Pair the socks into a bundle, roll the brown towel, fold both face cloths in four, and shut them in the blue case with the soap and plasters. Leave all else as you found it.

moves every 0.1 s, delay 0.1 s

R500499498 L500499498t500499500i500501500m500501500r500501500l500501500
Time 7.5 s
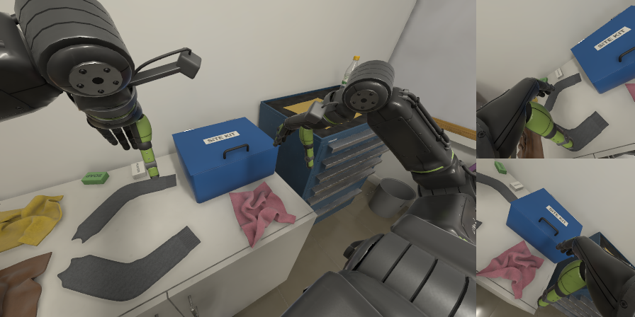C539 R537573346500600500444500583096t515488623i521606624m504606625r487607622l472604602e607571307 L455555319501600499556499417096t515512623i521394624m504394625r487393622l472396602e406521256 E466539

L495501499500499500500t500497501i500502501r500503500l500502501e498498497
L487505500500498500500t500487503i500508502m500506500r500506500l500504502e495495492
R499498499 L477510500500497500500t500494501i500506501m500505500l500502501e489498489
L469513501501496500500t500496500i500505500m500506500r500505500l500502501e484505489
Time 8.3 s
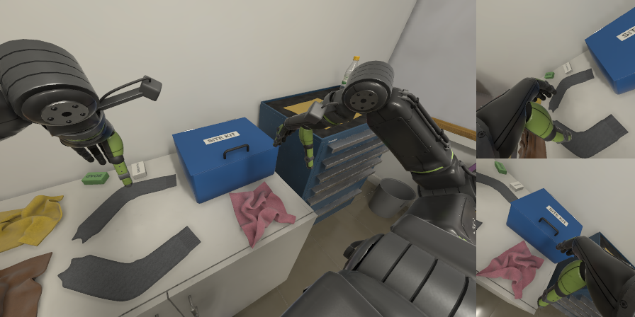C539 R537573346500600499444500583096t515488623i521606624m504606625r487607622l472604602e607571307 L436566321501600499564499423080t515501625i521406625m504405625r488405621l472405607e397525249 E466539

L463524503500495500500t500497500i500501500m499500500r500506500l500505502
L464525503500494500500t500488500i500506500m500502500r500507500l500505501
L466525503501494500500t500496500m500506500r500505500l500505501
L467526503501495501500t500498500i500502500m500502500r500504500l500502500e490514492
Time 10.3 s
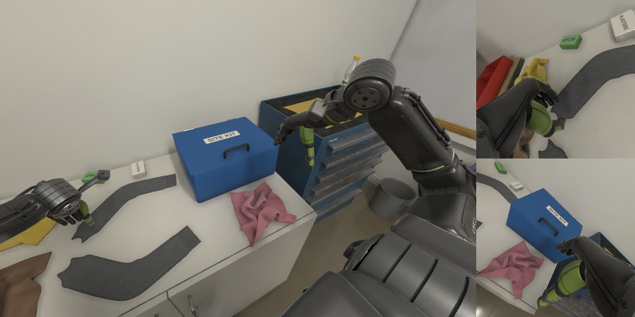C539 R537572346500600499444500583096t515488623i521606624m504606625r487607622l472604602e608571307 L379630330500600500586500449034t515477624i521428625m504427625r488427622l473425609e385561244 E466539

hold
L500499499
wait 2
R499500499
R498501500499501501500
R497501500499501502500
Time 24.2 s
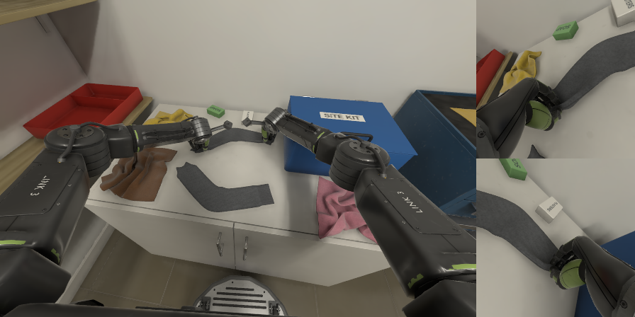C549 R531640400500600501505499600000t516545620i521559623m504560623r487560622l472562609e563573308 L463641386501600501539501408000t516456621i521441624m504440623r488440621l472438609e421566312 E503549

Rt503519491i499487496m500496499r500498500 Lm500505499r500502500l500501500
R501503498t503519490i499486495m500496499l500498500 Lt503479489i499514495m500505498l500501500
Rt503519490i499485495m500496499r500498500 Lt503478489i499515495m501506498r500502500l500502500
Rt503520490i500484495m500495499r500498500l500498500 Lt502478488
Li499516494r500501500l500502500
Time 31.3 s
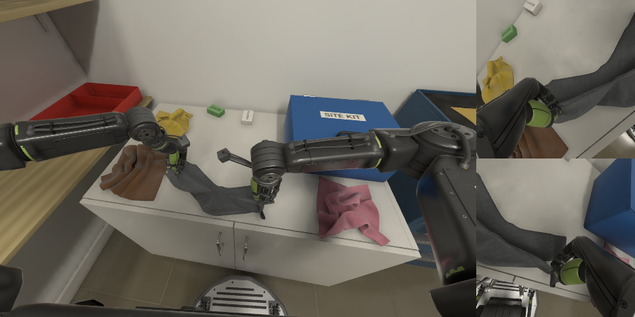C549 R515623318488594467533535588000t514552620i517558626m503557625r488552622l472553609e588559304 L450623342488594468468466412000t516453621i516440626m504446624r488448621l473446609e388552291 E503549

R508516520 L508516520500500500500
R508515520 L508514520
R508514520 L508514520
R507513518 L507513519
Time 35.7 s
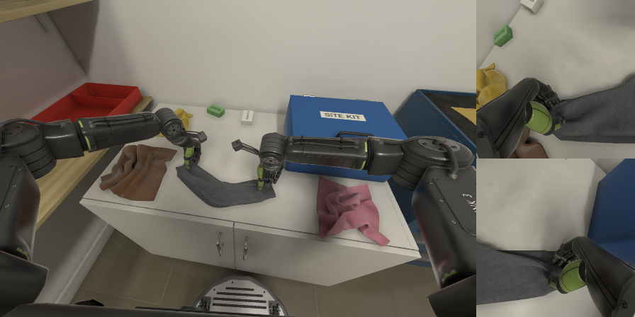C549 R522636339487594468533535588026t515526624i521567625m504568625r487568622l473570609e589565302 L455635361488594468468466412027t515474624i521432625m504432625r488432621l472430609e402558303 E503549

R501491503t500495500i500505500m500505500r500505500l500505500e498492502 L501491501501500499500t500505500i500495500m500495500r500495500l500495500
R501491502501499500500t500496500 L500491501501501499500
R501491502502499500500t500495500i500504500m500504500r500504500l500504500 L500491500501501499500t500505500i500496500m500496500r500496500l500496500
R502491501502498499500t500497500m500503500 L500492500502501499500r500497500
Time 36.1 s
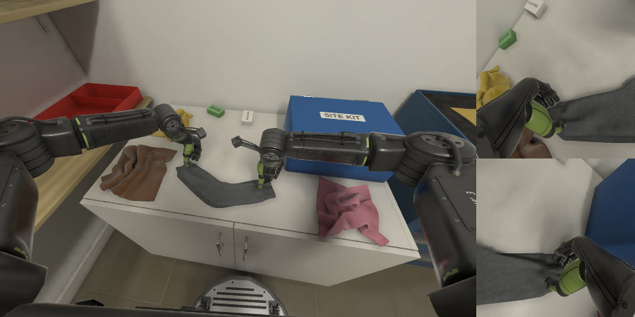C549 R522633340488594469532533589039t515520624i521574625m504574625r487574622l473576609e589563303 L456633362488594469467467412039t515480624i521426625m504426625r488426621l472424610e402557303 E503549

R503491501502498499500t500496500i500504500m500504500r500504500l500504500 L500491500503501499500t500504500i500497500m500497500r500496500l500496500
R503491501503498500500 L500491500503502499500
R503491501503498500500t500497500i500503500m500503500r500503500l500503500 L500491500503502499500t500503500i500497500m500497500r500497500l500497500
R503490501503497499500 L500491500503502499500
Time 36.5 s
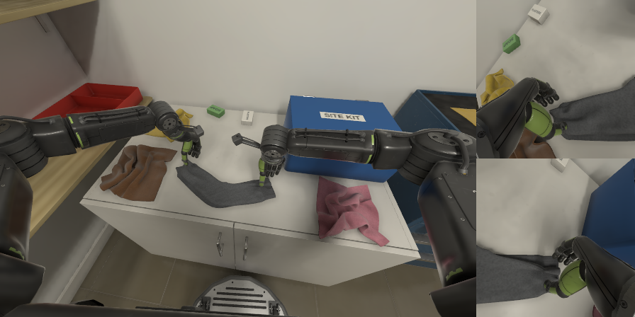C549 R523629341490595472530530591048t515516624i521578625m504578625r487579622l472581610e590561303 L455629362489596473465471411047t515484624i521423625m504422625r488421621l472419610e400556301 E503549

R503490501504497499500t500498500i500502500m500502500r500502500l500502500 L500491500503502499500t500502500i500497500m500498500r500498500l500498500
R503491501504497499500 L499492500503502498500
R503491500504496499500t500498500 L499492499504503498500t500502500m500499500
R504491500505496499500r500501500 L499492499504503498500r500499500
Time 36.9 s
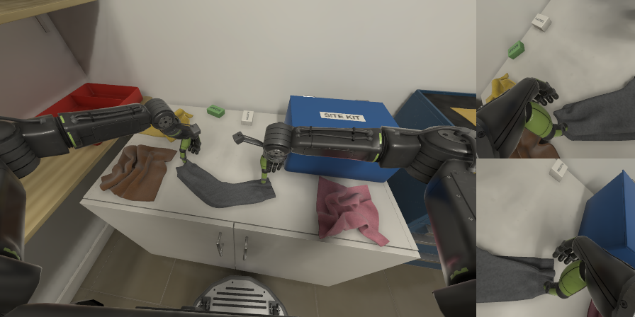C549 R524626342492597476526525593052t515514624i521580625m504581625r487581622l472583610e592559302 L455626363491597477461476411052t515486624i521419625m504420625r487419621l472417610e397555300 E503549

R505491500505496498500i500501500m500501500r500501500l500501500 L498491499505503498500i500499500m500499500l500499500
R504491499505495498500 L498491499505503498500r500499500
R504491499506495499500 L498492499505503498500
R504492499505496499500 L498493498505503498500
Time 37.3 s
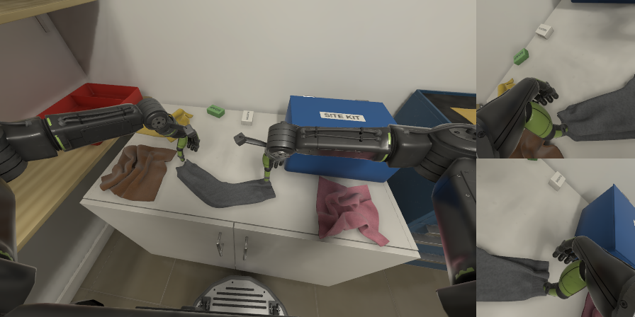C549 R526622343496599483520517596054t515512624i521581625m504581625r487582622l472584610e594557301 L454623363493599485457483411054t515488624i521419625m504419625r487418621l472416610e394554297 E503549

R504493499504497499500 L498494498504503498500
R503494499503497499500 L499496499503502498500
R502496499502498500500 L500497499
L500498499
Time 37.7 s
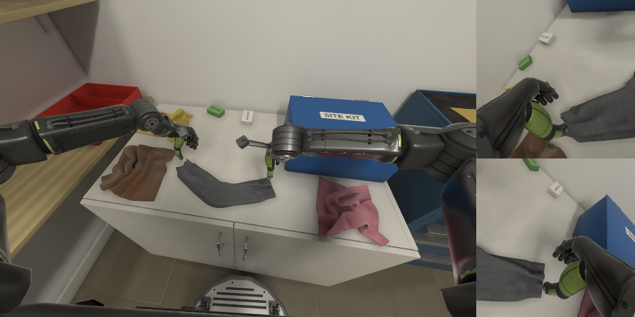C549 R527620343499599490515511598054t515512624i521581625m504582625r487582622l472584610e597556300 L453621363495599491453490412054t515488624i521418625m504419625r487418621l472416610e391554294 E503549

hold
hold
hold
L500499499500497500500
L499499499500493500500i500501500l501501500
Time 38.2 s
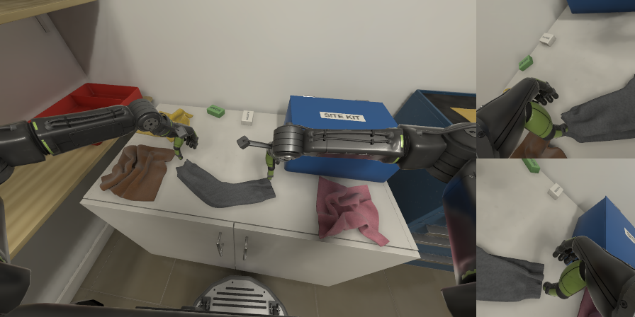C549 R527619343498600490515510598054t515512624i521581625m504582625r487582622l472584610e597556299 L453621363496600491453490412054t515488624i521418625m504419625r487418621l472416610e391554294 E503549

L499499499500490500500e501497501
L498499499500487500500t500498500r500501500
L498499499501484500500t500499500m500501500
L497500499501483500500m500500501l500501500
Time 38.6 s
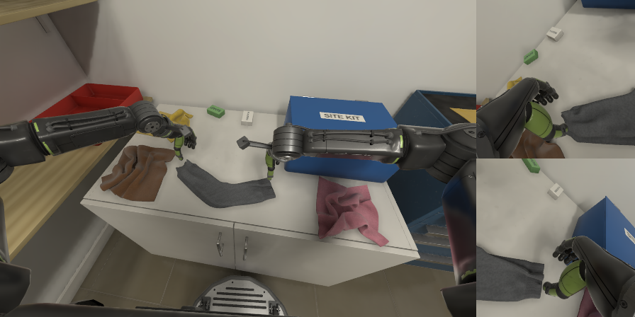C549 R527620343498599490515510598054t515512624i521581625m504582625r487582622l472584610e597556299 L452621363497600491466490407054t515488624i521419625m504419625r487418621l473417610e391554294 E503549

L498500499500483500500i500501500m500501500r500501500
L497500499500483500500t500499500
L497501498500483501500m500501500
L497501498500483501500r500501500e505498505
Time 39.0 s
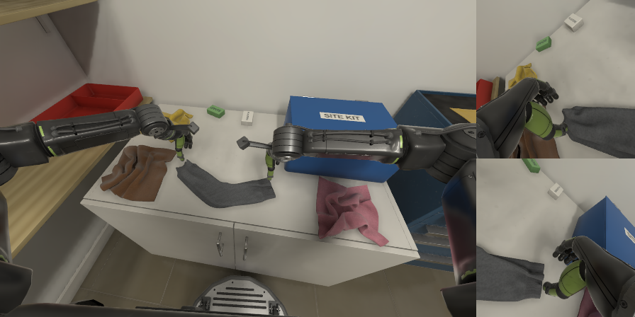C549 R527620343498599490515510598054t515512624i521581625m504582625r487582622l472584610e597556299 L451622363500600490491490401052t515487624i521420625m504420625r487419621l473418610e392555295 E503549

L498501499500483500500i500501500
R501499499 L498501499500482500500
L498501499500482500500
L498502498500483500500
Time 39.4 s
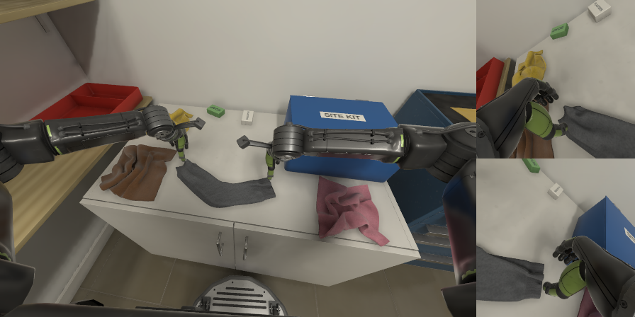C549 R527619343498599490515510598054t515512624i521581625m504582625r487582622l472584610e597556299 L450622363502600490517490402051t515486624i521421625m504420625r487420621l473418610e394554297 E503549

L498503498500483500500
L498505498500483500500
L498508499500483500500
L498511498500483501500e511505508
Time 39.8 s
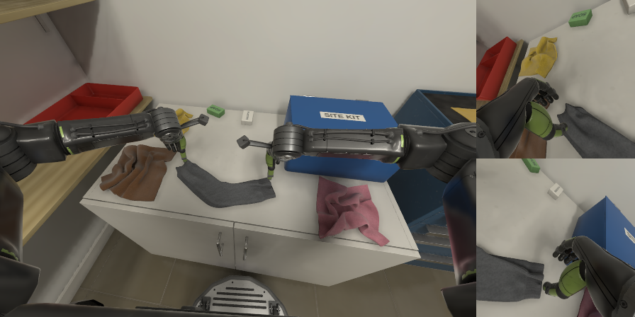C549 R527619343498599490515510598054t515512624i521581625m504582625r487582622l472584610e597556299 L449624363505599491542490410051t515486624i521421625m504420625r487420621l473418610e397556299 E503549

L498515498500483501500e513506509
L499516498500483500500
L498516498500485500500
L499514498500487500500
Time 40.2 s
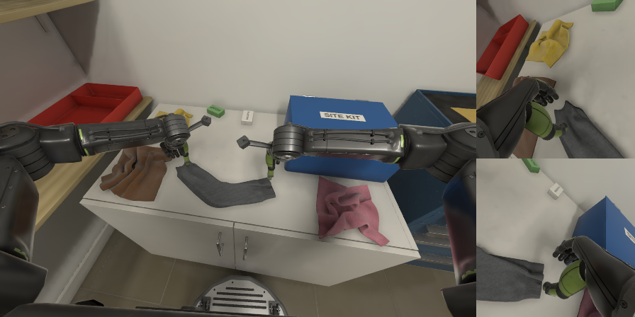C549 R527619343498599490515510598054t515512624i521581625m504582625r487582622l472584610e597556299 L448631363506599492563490423051t515486624i521421625m504420625r487420621l473418610e401559302 E503549

L499510499500490500500
L500507499500493500500
L500503499
hold
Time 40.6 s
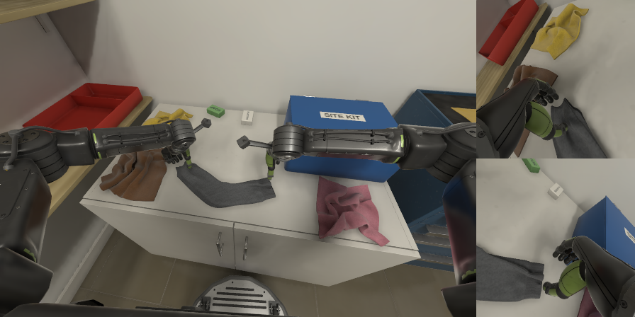C549 R527619343498599490515510598054t515512624i521581625m504582625r487582622l472584610e597556299 L447636362507599493575490434051t515486624i521421625m504420625r487420621l473418610e404563304 E503549

hold
hold
L500501499
L501502498
L501503498
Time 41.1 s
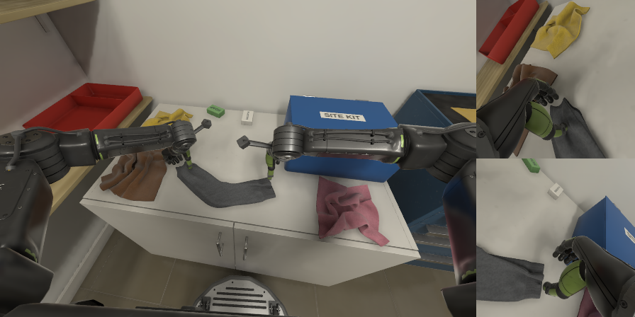C549 R527619343498599490515510598054t515512624i521581625m504582625r487582622l472584610e597556299 L447637362507599493575490435051t515486624i521421625m504420625r487420621l473418610e405563304 E503549

L501502499
L500502499
L500502499
L500502499
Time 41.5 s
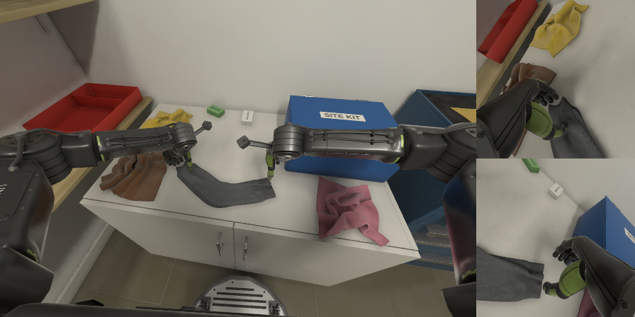C549 R527619343498599490515510598054t515512624i521581625m504582625r487582622l472584610e597556299 L447638362507599493575490435051t515486624i521421625m504420625r487420621l473418610e405564304 E503549

L501502499
L501502499
L500502499t500497500i500501500m500501500r500506500l500506500
L500502499t501491500i500504500m500503500
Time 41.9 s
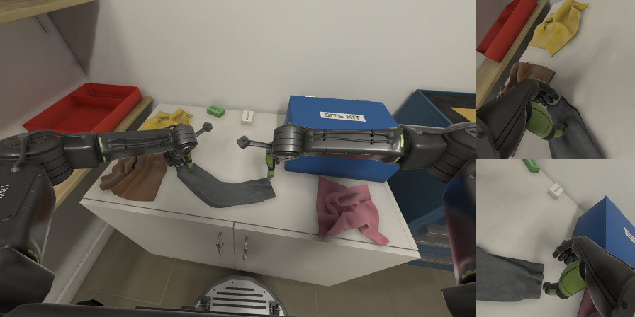C549 R527619343498599490515510598054t515512624i521581625m504582625r487582622l472584610e597556299 L448640362507599493575490435051t515486624i521421625m504420625r487420621l473418610e405565304 E503549

L501502499t500497500i500502500m500501500
L501503498t501491499i500505500m500504500r500503500l500503500
Lt500491498i500507499m500505499r500503500l500504500
Lt500491498r500503500
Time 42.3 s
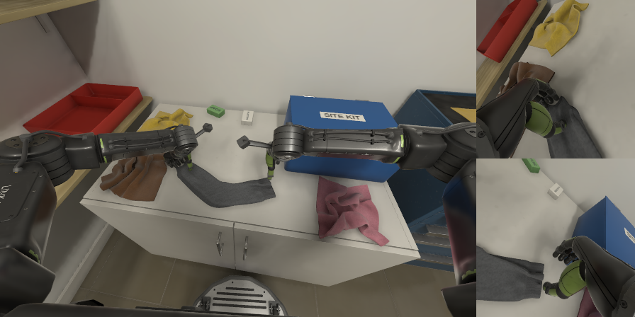C549 R527619343498600490515510598054t515512624i521581625m504582625r487582622l472584610e597556300 L447640362507600494575491435040t516478624i521424625m504423625r488427622l473425610e405565304 E503549

Lt500491498i500508499m500505499r500503500l500503500
L501502498t500495500i500505500r500503500l500503500
Lt500500501i500502501r500503500l500503500
L501502498i500501500m500502500r500504500l500504500
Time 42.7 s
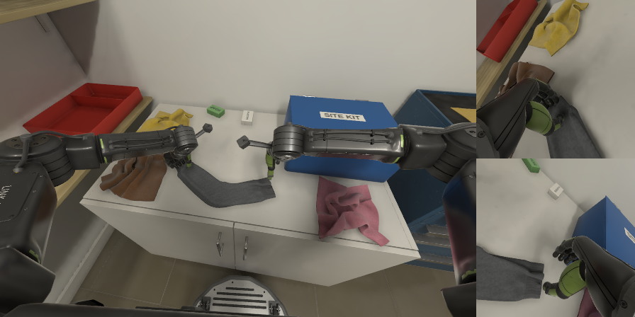C549 R527619343498599490515510598054t515512624i521581625m504582625r487582622l472584610e597556299 L448641362507600494575491435024t516469622i521431624m504429624r488431621l473429610e405565304 E503549

L501503498t500503501m500502501
Lt500503501r500503500l500503500
Li500500501r500501500l500501500
Lt500504501i500498501m500499501r500498500l500498500
Li500499501m500500501r500496500l500496500
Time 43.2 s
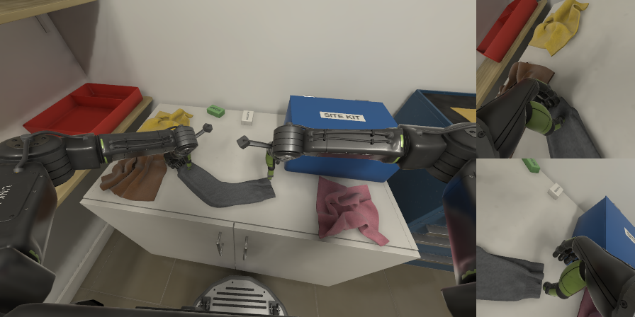C549 R527619344498599490515510598054t515512624i521581625m504582625r487582622l472584610e597556300 L447641363507600494575491435026t515472624i521432625m504431625r488435621l472433610e406565304 E503549

Lt500504501i500498501r500496500l500496500
L501503497t500498500i500499500r500503500l500503500
Lt500493499i500502500m500502500
Lt501489497i500504499m500503499
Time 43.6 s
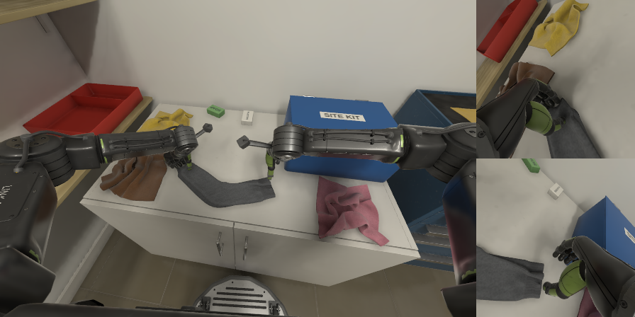C549 R527619344498599490515510598054t515512624i521581625m504582625r487582622l472584610e597556300 L448640363507600494575491435028t515474624i521431625m504430625r488433622l472431610e405565305 E503549

L501502497t501492498
Lt501490497i500506499m500503499r500501500l500501500
L500502498t501491497i500505499
L500502498t501485495i500508498m500505499r500501500
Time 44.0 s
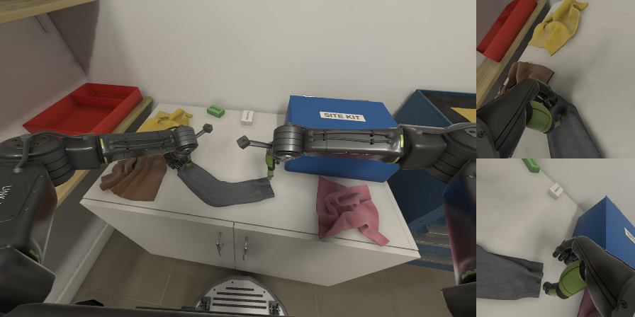C549 R527619343498599490515510598054t515512624i521581625m504582625r487582622l472584610e597556299 L448641362507600494575490435012t516462621i521436624m504434624r488436621l472434610e405566304 E503549

Lt501486495i500508498m500505499r500502500l500502500
L501502498t501491497r500502500
Lt501495499i500505499r500503500l500503500
Lt500499500i500504500m500501500
L501503498t500502501i500502500m500500501r500502500l500502500
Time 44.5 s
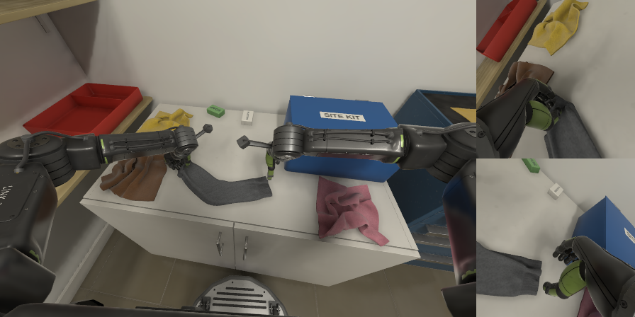C549 R527619344498600490515510598054t515512624i521581625m504582625r487582622l472584610e597556300 L448641362507600494575490435002t516455620i521440624m504438623r488439621l472437610e406566304 E503549

Lt500501501i500502500m500501501l500502500
L501503498t500501501r500502500
Lt500494498i500505499m500502499
Lt501491497i500506498m500503499l500501500
L501502498t502484493i499510497m500505498r500501500
Lt502483492i499511496m500505498
Lt503479489i499514495m501506498r500501500l501501500
Lt503478488i500516494m501506498r500501500l501502500
L500503497
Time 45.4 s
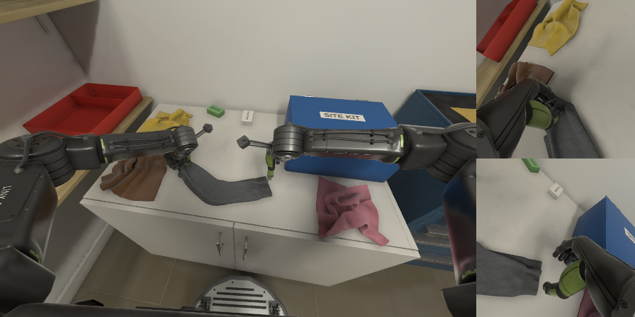C549 R527619344498599490515510598054t515512624i521581625m504582625r487582622l472584610e597556300 L448641362507600494575490435000t516455621i520440624m504441623r488443621l472440610e405566304 E503549

Lt503478488m500506498r500501500
hold
Lt503477488i499517494m500507498r500501500l500501500
L501502498
Lr500501500
Lt502476487i498518493m500507497r500502500l500501500
hold
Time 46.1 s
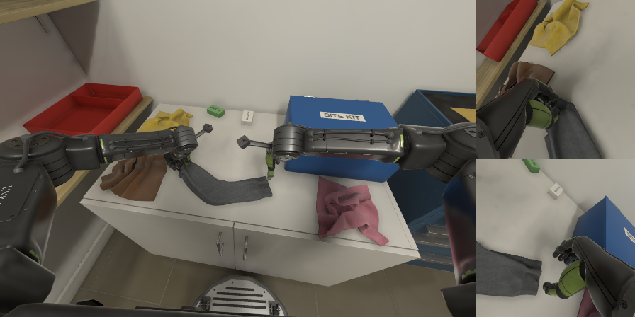C549 R527619344498599490515510598054t515512624i521581625m504582625r487582622l472584610e597556300 L448641362507600494575490435000t517455621i522441625m504443624r488444621l473443610e405566304 E503549

L501503498l500501500
hold
hold
L501499497500499500500
L501494497500499501500
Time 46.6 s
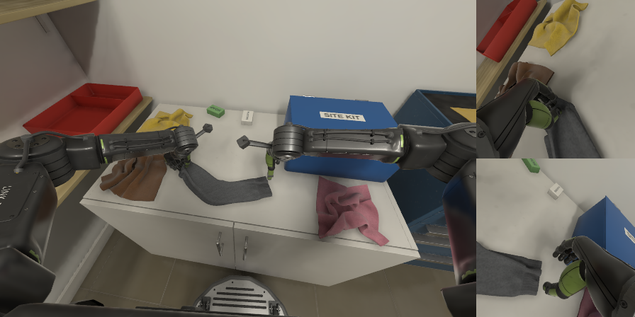C549 R527619344498599490515510598054t515512624i521581625m504582625r487582622l472584610e597556300 L448641362507600494575491435000t516455621i520440625m504443624r488446621l473444610e405566304 E503549

L502487496
L504482496501500502500
L505480495502500503500t503476487
L507480494503500503500
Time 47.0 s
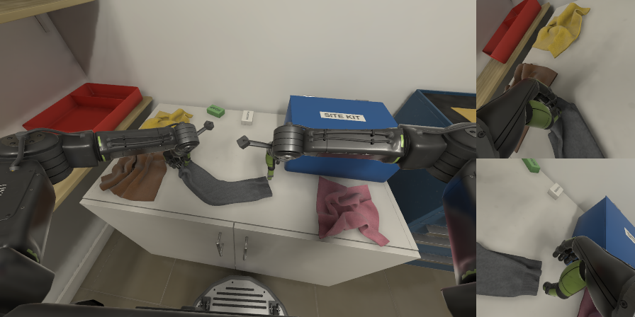C549 R527619343498599490515510598054t515512624i521581625m504582625r487582622l472584610e597556299 L449635361505600495576493435000t516455621i520440625m504443624r488446621l473444610e405564304 E503549

L508482492503500503500
L510483491503500503500m501507497
L512483490504501504500e507491505
L513484488504501504500
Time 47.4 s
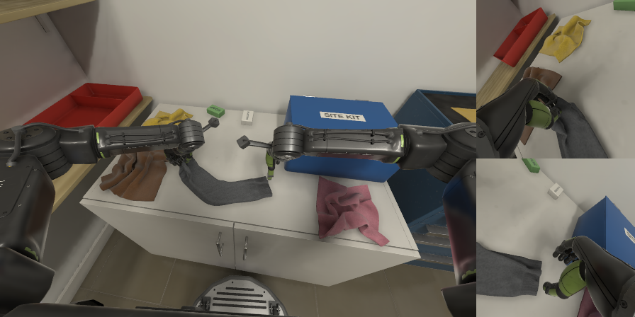C549 R527619343498599490515510598054t515512624i521581625m504582625r487582622l472584610e597556299 L452628358500600500576500435000t516454621i520440625m504443624r488446621l473444610e406561305 E503549

L513487488503501504500
L512490489503501504500
L510492491503501503500
L507494493502501502500
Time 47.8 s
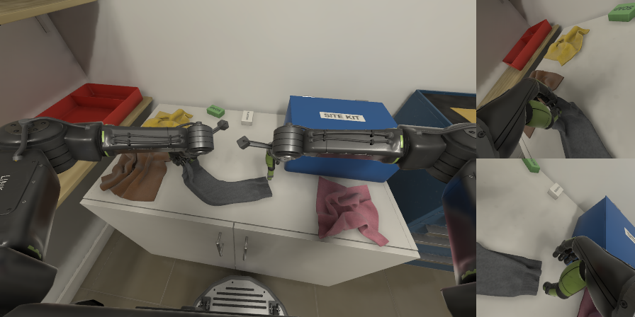C549 R527620343498599490515510598054t515512624i521581625m504582625r487582622l472584610e597556299 L457623354494600505574508434000t516454621i520440625m505443624r488446621l473444610e409559307 E503549

hold
L501498498t503476487
hold
Ll500501500
L500499499i499519493
hold
Lm500508497
